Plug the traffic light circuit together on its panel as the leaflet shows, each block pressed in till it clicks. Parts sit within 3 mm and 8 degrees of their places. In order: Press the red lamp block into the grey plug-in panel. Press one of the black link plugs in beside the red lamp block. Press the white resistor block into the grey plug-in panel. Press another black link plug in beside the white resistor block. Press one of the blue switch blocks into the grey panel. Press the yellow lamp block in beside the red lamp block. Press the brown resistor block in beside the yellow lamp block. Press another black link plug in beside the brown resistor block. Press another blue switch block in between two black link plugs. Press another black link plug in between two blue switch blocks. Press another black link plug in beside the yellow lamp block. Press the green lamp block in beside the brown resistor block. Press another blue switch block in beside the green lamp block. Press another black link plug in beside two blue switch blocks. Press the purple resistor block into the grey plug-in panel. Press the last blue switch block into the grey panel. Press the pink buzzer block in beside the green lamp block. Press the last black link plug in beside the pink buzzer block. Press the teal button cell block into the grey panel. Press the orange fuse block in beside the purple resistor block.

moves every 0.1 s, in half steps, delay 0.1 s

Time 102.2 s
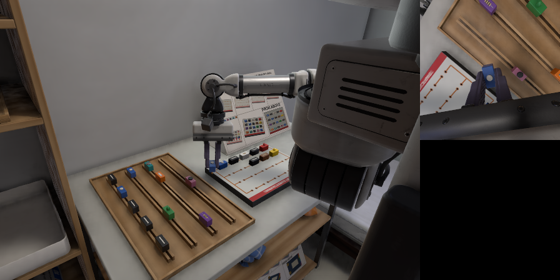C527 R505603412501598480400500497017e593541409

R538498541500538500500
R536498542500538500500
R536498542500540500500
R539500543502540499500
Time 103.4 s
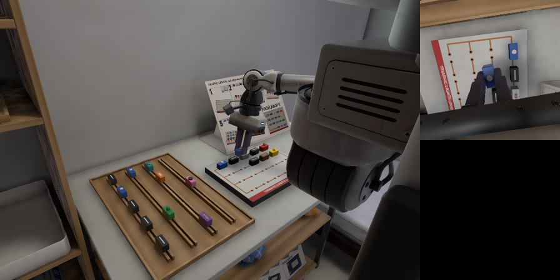C527 R528605438485598486431500573017e611542395

R518558520502514499500
R508544508
R500524500
hold
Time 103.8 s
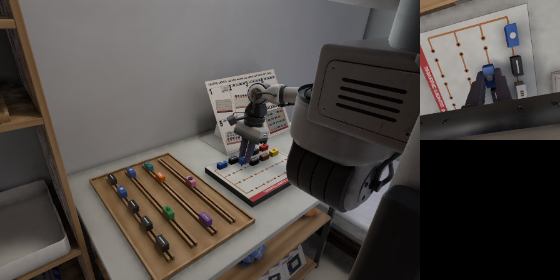C527 R531616441484598488438500578017e612547394

hold
hold
R500502500
R502508499498500501500
R502512499
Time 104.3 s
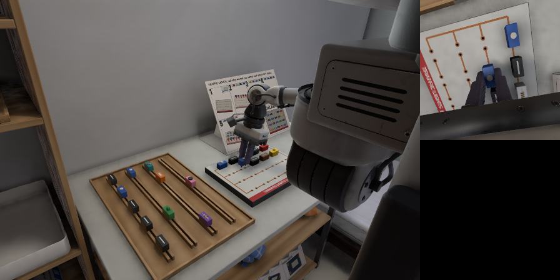C527 R531617441484598488438500578017e612547394

R500512500
R498510501
R500512500
R500512500
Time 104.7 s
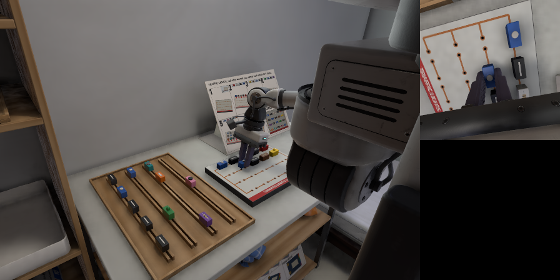C527 R531619441484598487438500578017e612548394

R502512499
R500512500
R500512500
R500510500
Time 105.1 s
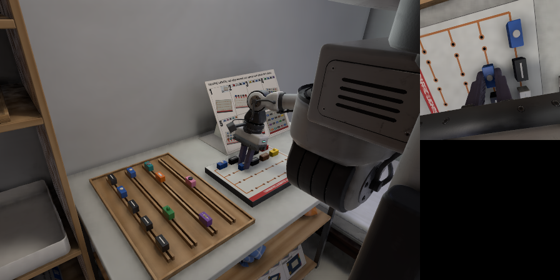C527 R531621441484598487438500578017e612550394

hold
hold
R500500500
hold
hold
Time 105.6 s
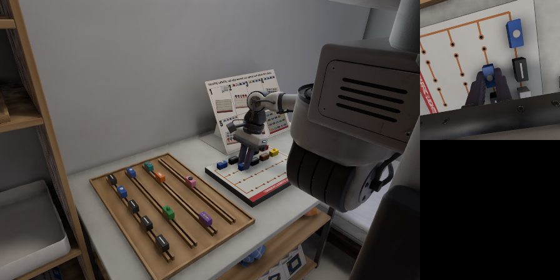C527 R531622441484598487438500578017e612550394

hold
R500502500500500500515
hold
hold
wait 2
